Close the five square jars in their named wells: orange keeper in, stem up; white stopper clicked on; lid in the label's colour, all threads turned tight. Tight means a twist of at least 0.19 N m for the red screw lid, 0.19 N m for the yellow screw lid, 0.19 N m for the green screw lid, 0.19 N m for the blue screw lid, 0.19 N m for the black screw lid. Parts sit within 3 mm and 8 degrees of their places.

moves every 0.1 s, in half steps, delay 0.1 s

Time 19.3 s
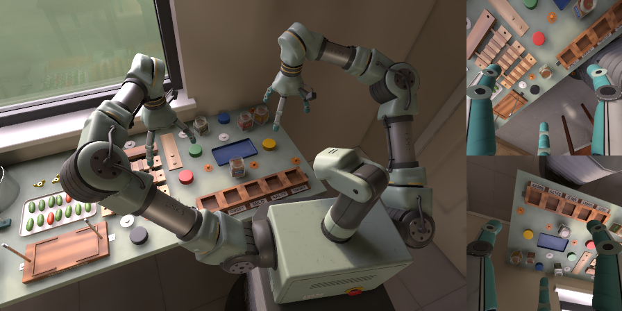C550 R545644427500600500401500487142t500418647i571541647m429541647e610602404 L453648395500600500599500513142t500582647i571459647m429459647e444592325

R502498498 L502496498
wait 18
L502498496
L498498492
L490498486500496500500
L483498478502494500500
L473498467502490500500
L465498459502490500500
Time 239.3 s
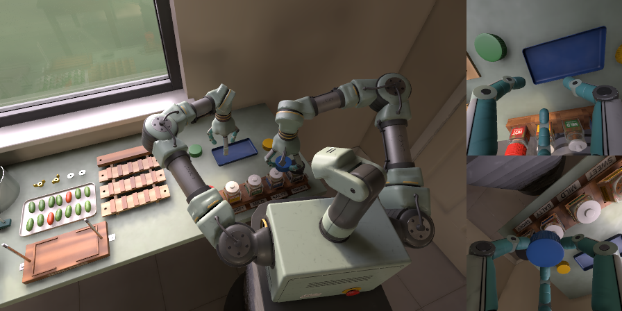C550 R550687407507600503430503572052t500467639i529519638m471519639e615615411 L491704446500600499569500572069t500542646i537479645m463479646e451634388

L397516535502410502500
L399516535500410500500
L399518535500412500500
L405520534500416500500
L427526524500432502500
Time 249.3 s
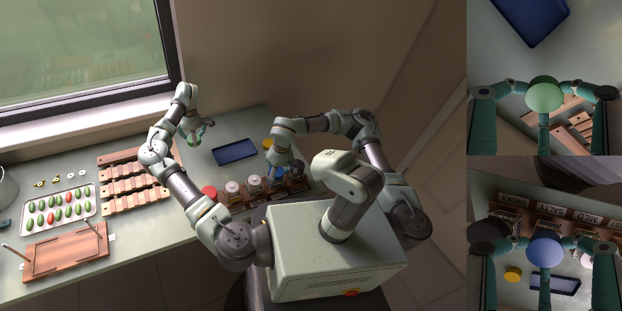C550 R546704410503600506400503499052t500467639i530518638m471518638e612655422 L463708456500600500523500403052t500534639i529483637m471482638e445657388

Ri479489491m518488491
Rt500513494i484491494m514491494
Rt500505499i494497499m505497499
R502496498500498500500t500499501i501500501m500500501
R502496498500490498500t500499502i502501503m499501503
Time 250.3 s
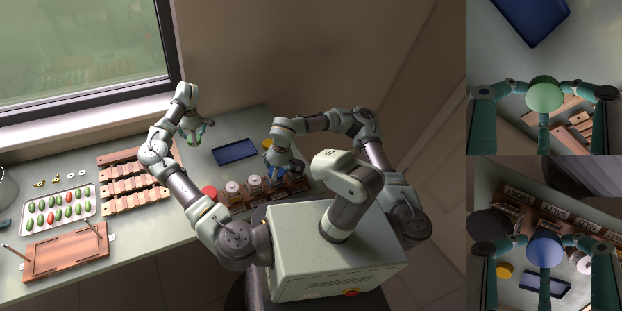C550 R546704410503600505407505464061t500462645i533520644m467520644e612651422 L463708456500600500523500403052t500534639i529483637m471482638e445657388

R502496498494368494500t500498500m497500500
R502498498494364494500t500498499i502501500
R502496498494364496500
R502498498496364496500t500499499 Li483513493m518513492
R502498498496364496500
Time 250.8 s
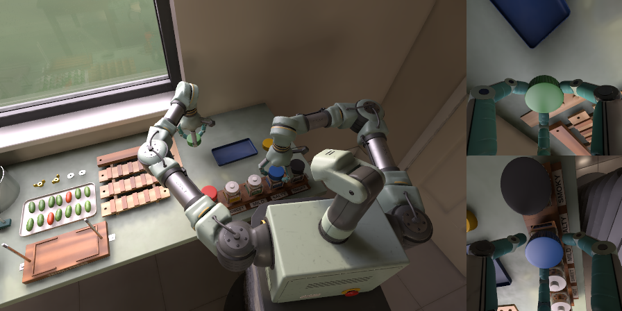C550 R546704410503600504480504402066t500459644i535520644m465520644e613643421 L463708456500600500523500403052t500534639i529483637m471482638e445657388

R502498498496362496500
R502498498496362496500
R502498498496362496500
R502496498496364498500
R502496498496364498500e502486496
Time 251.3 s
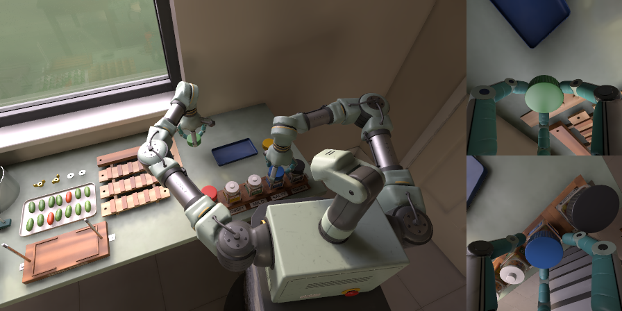C550 R546704410502600503574501433066t500459644i536521644m465520644e614636419 L463708456500600500523500403052t500534639i529483638m471482638e445657388

R502496498496364498500
R502498498496362498500
R502498498496362498500
R502498498498362500500
R502498498498362500500
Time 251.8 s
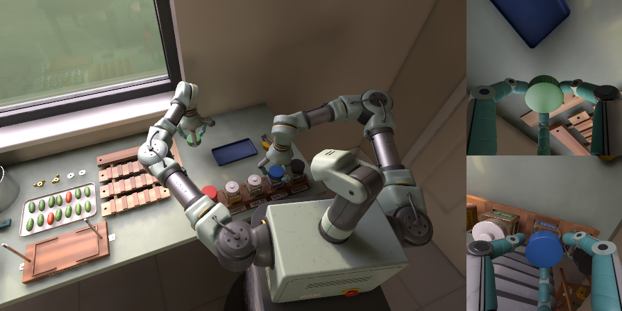C550 R546704410501600501596498529066t500459644i536521644m465520644e614632418 L463708456500600500523500403052t500534639i529483638m471482638e445657388

R502498498498364500500t500503497i497498495m503498495
R502498498498364500500t500505494i496498494m504498494
R502496498498370500500
R502498498498408500500t500504494i496498494m503498494
Rt500502497i496498494m499500500
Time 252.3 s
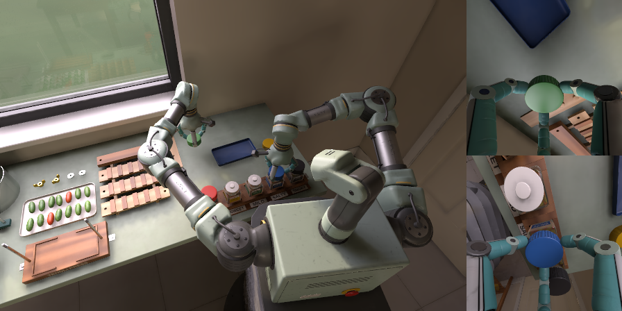C550 R546704410500600500527500596057t500463638i532519638m468518638e614629417 L463708456500600500523500403052t500534639i529483638m471482638e445657388

Rt500500502i500499500m501500500
Rt500504503i493495499m509495498
Rt500512500i485491497m518490493
R502496498500506500500t500518495i479488491m522487489
R502498498500544500500
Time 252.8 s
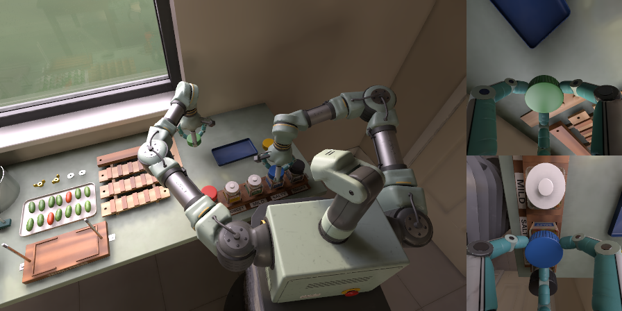C550 R546704410500600500515500599053t500465640i530517637m470517637e614629417 L463708456500600500523500403052t500534639i529483638m471482638e445657388

R504498498500590500500
R504498498502622500500t500517493m520489490
R504498498502634500500
R504498498502636500500
R504498498500636500500
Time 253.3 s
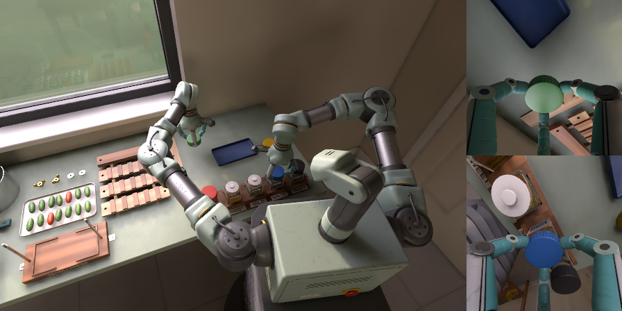C550 R546704410500600500583500556052t500466640i529516637m470517637e615632418 L463708456500600500523500403052t500534639i529483638m471482638e445657388

R504498498500636500500e502528508
R504498498500638500500
R502498498500638500500
R502498496500638498500
R504496496500636498500
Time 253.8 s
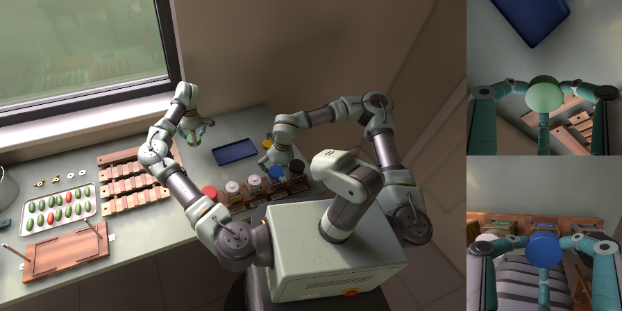C550 R546705410500600500594500467052t500466640i529516637m470517637e615637419 L463708456500600500523500403052t500534639i529483638m471482638e445658388

R504498496500636498500
R502498496500636500500
R502498496500638500500
R502498496500638500500
R502498496500632500500
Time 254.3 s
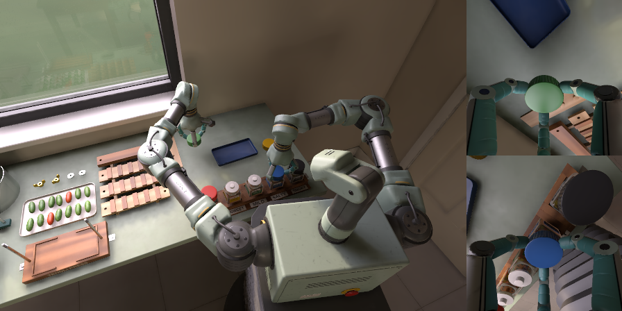C550 R546705410500600500520500402052t500466640i529516637m470517637e615642420 L463708456500600500523500403052t500534639i529483638m471482638e445657388

R502498496500608500500t500517493i481490492
R502498496500580500500
R502496496500560500500
R502498498500552500500
R502498498500550500500e500524504
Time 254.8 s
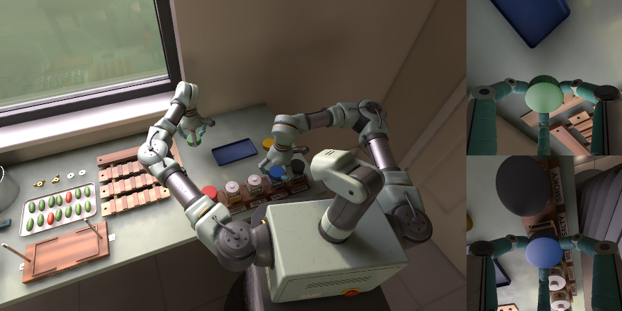C550 R546705410501600500452501412052t500466640i530517637m470517637e615646421 L463708456500600500523500403052t500534639i529483638m471482638e445658388

R502498498500548502500
R502498496500548502500t500517492m519487491
R502498496500550502500
R502496496498550500500
R502496496498548500500
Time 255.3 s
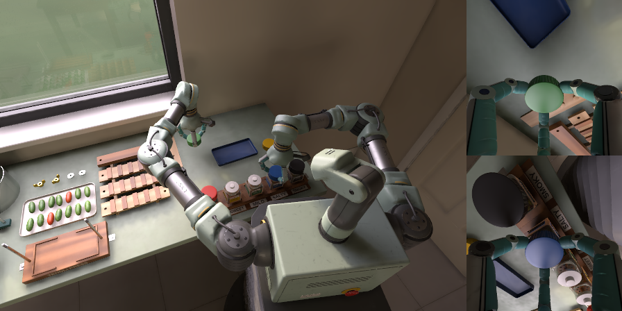C550 R546705410500600500422500438052t500466639i530516637m471517637e615650422 L463708456500600500523500403052t500534639i529483638m471482638e445657388

R502496496500540500500 Li482512491
R502498498500492500500
Rt500518492i478491491m517486491
hold
R502496498
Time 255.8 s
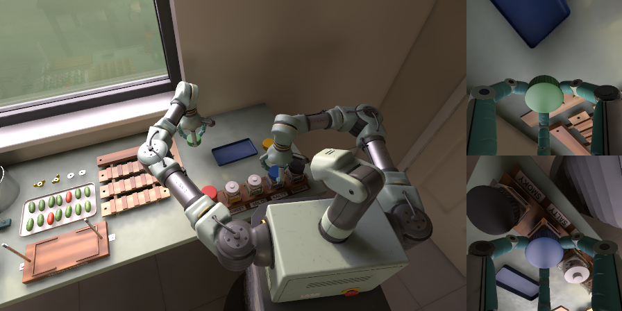C550 R546705410501600500419500441052t500466639i529517638m470516637e614651422 L463708456500600500523500403052t500534639i529482638m471482638e445657388

Ri481489492
Rt500513495i487492495m514491494 L504492496
Rt500504499i496498499m505497499 L512476490500506500500
R502494498t500499501i500500501m500500501 L523460479500514500500
Rt500498502i502501503m499501503 L543458463500526500500
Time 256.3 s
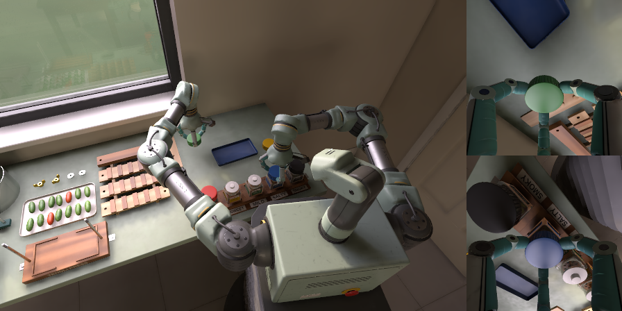C550 R546705410500600500419500441053t500465640i529518638m469516638e615650422 L464706455501600500521500402052t500534639i529482638m471482638e445656387

R502488498t500498504i502501505m498501505 L559468448500536500500
R502474498t500498504i502501505m498501505 L570480438500544500500
R506452498500502500500 L574484434500546500500
R524430497500508500500t500498501i502501501m499501501 L576486434500546500500
R548412497502514502500t500497500i502501500m499501500 L576484434500546500500
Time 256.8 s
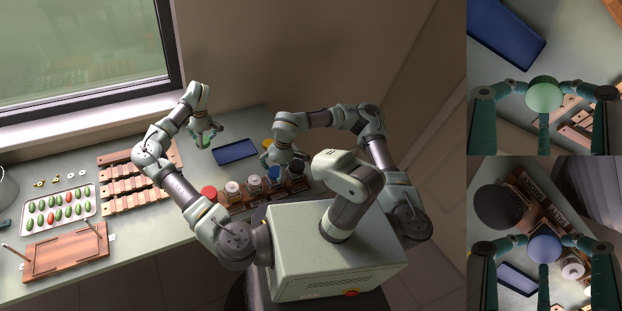C550 R546700410500600500419500441061t500462645i533520644m466518644e615646421 L477700444500600500492500400052t500534639i529482638m471482638e441654383

R580410496502520502500i503501500m499502500 L576484434500546500500
R600414495500524500500t500498499m499502500 L576484434498546500500
R600426495500524500500t500499499 L576486434498546500500
R586440494500520500500m499501500 L576486434498546500500
R560456496500514500500 L576486434500548500500
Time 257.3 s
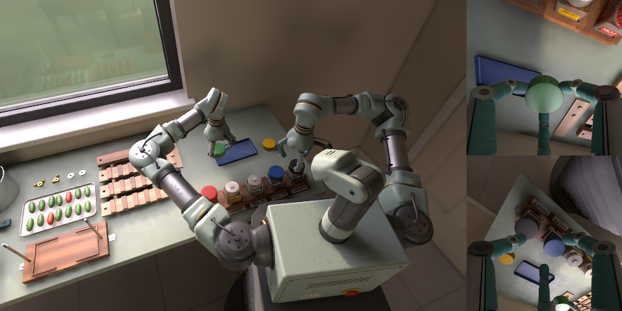C550 R565681409499600501410500456066t500459644i535521644m465520644e634635417 L495697428500600500455500411052t500534639i529482638m471482638e442652384

R538472497 L574486436500548500500
R520484497500504498500 L574486436500546500500
L574486434498546500500
L574486434498546500500
L574486434498546500500
